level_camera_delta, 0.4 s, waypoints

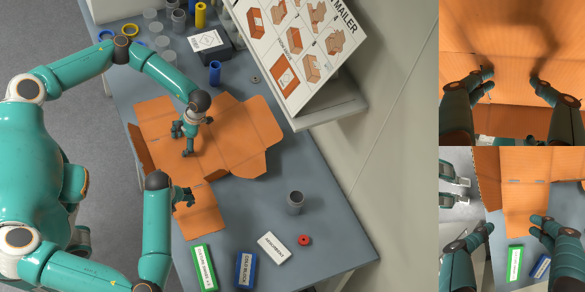R -69 1560 759, 17 96 20, 90 -23 38, 59, tips 0 -39 145, 12 38 147, -12 38 147. L -64 1640 1030, -26 96 -5, 35 4 -93, 60, tips 0 39 145, 12 -38 147, -12 -38 146. Base. Camera 1662, 3 85 53, 100 -4 0

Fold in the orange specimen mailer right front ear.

R500520500500500500501t500500500i500499499m500500500 L500512500500499501501t500503501i500503501m500500500 B500500500
